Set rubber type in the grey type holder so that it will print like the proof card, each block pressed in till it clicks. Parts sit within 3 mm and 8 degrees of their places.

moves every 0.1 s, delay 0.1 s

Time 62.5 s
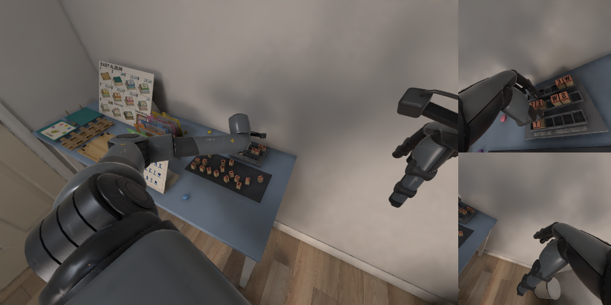C546 R573560298500600500565500576096t517487622i529606623m506607625r482607621e616526213 L520640405503600502481502402013t518474623i525434625m506456566r487459559e435582335

L493487486500490500500m500501505r500501504
L487496472499481501500m500500506r500501506
L482500459499472501500m500500506r500501505e493507493
L479500452499467501500m500500504r500500504
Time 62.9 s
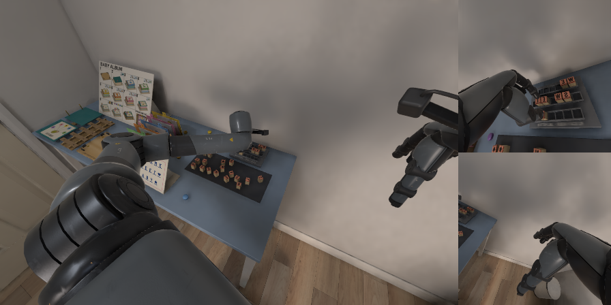C546 R573560298500600500565500576096t517487622i529606623m506607625r482607621e616526213 L516635396502600502501502400012t517474623i525434625m506456571r487460563e431583333

L477500449499464502500
L477501450498465502500
L481505457498470502500m500500501r500500501
L486508468499478501500e503515491
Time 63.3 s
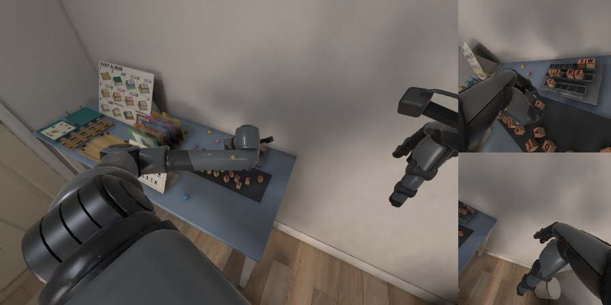C546 R573560298500600500565500576096t517487622i529606623m506607625r482607621e616526213 L506635375501600501550500414012t517474623i525434625m506456574r487460566e431591328

L491509479499488501500
L495508489
L498506495
hold
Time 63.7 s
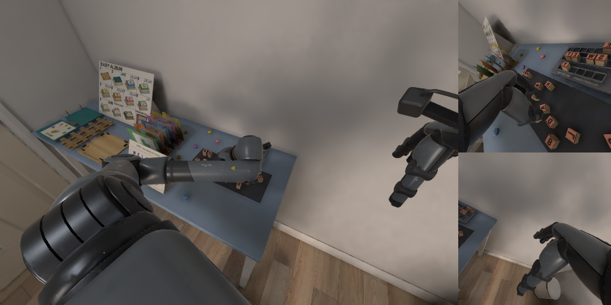C546 R573560298500600500565500576096t517487622i529606623m506607625r482607621e616526213 L503639368500600500563500422012t517474623i525434625m506456575r487460567e430593326

L500501500
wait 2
L500500500
L499501501
L498503502
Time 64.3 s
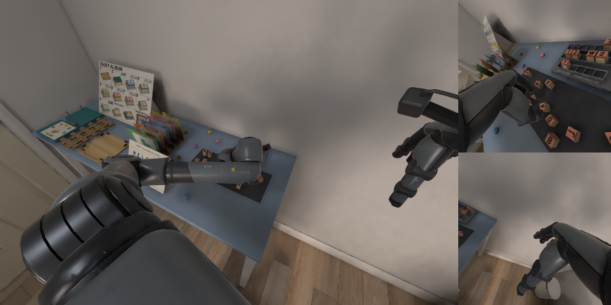C546 R573560298500600500565500576096t517487622i529606623m506607625r482607621e616526213 L502640368500600500563500422012t517474623i525434625m506456575r487460567e430594326

L498507502
L499510501
L500511500
L500511499t500497500i500503500
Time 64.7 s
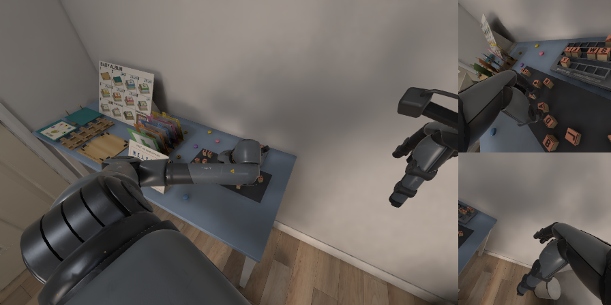C546 R573560298500600500565500576096t517487622i529606623m506607625r482607621e616526213 L502643368500600500563500422012t517474623i525434625m506456575r487460567e430594325

L500508499t500495500i499505500
L500505500i499505500
Lt500496500i499505500
L500500499i500504499
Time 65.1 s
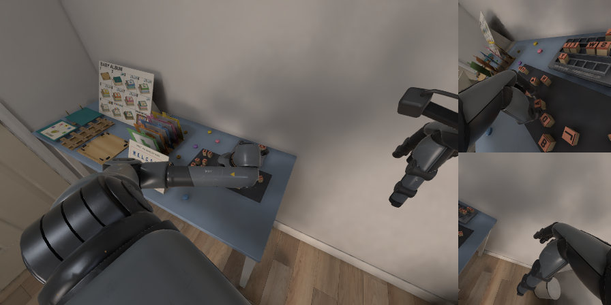C546 R573560298500600500565500576096t517487622i529606623m506607625r482607621e616526213 L502646368500600500563500422005t517469624i525439625m506456575r487460567e430595324

L501499498t501490497i499511496m500500498r500500498
L501498499t502482494i498518493m500500497r500500497
L500491499t502484495i499515494m500500497
L500483500m500500497r500500497
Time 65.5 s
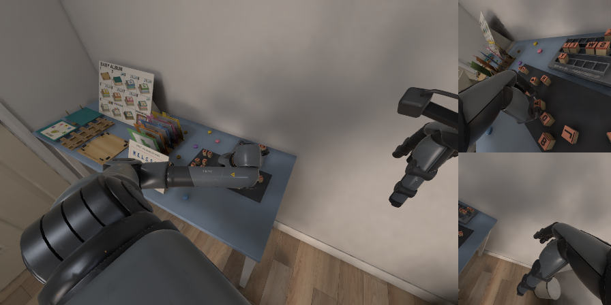C546 R573560298500600500565500576096t517487622i529606623m506607625r482607621e616526213 L502644368500600500563500422001t515467623i525441625m506456572r487460564e430595324

L500477500t504487496i499513495m500500497r500500497
L501475500500502500500t504488497i499512496m500500497r500500497
L503480504500510500500t504489497i499511496m500500497r500500497e494486507
L505488508500519500500t503490497i499510496m500500497e488480507
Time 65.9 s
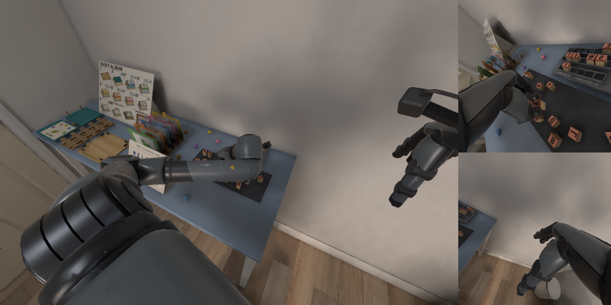C546 R573560298500600500565500576096t517487622i529606623m506607625r482607621e616526213 L503635368500600500558500418002t515467623i525441625m506456568r487460560e429591326

L508494512500529500500t503492498i499509497m500500497r500499497e483476504
L510498513500536500500t503493498i499508497m500500497e479473501
L511500514500538499500r500499498e479472500
L510500514500539499500i499507497m500499498r500499499e480472499
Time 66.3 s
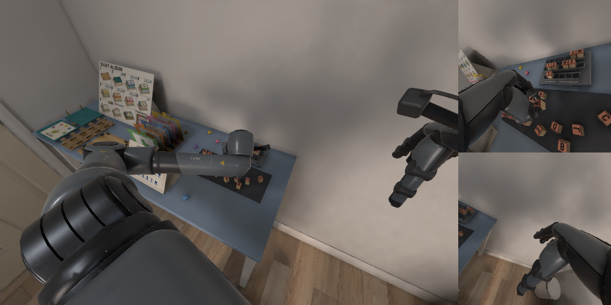C546 R573560298500600500565500576096t517487622i529606623m506607625r482607621e616526213 L507634374499600500512500401003t516468623i525441625m506456565r487459557e421581328

L511500515500539499500r500499499e483473499
L511500515499539499500t502491497i499509497r500499499e487473500
L511499515499539499500t502488497i499512496e492474502
L510499515500539498500t503487496i499514495e498476505
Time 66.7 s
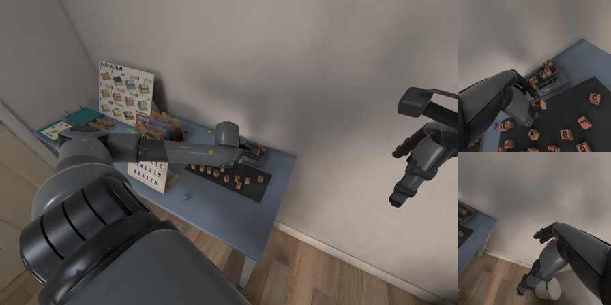C546 R573560298500600500565500576096t517487622i529606623m506607625r482607621e616526213 L512634380499600499454499411003t516467623i525441625m506455564r486457556e416569328

L511500515500539498500t503486496
L511500515500539499500t503487496i499513495
L510499515500537499500t503488497i499512496
L510499514500534499500t503489497i499511496
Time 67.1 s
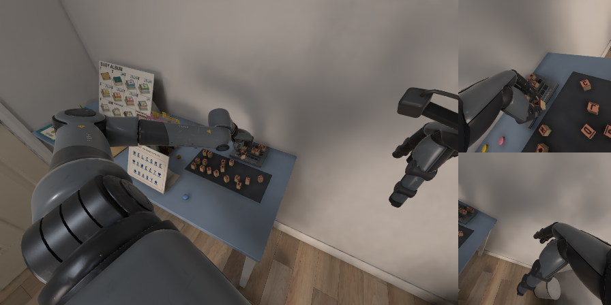C546 R573560298500600500565500576096t517487622i529606623m506607625r482607621e616526213 L517634386499600500413499450002t516467623i525441625m506455564r486457556e420562333

L510499514500533499500t503490497
L511499513500535499500t503491498i499509497
L510500511500533499500t503492498
L509502509500529499500i499508497
